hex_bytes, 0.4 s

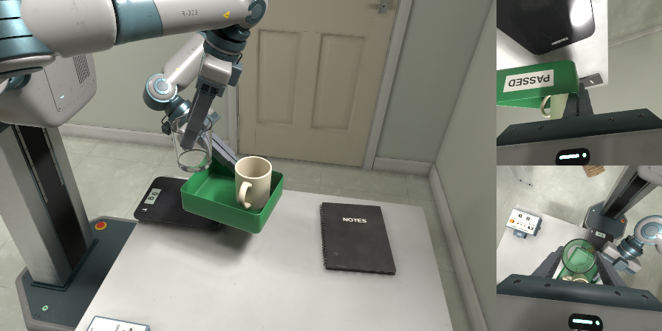R -110 402 655, -38 92 -1, -1 0 100, 78. L -19 574 754, 71 62 -32, 41 -1 91, 2. Camera 700, 0 60 80, 100 0 0

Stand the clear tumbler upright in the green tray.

72A8817D180080080078F800801800800800800FF1
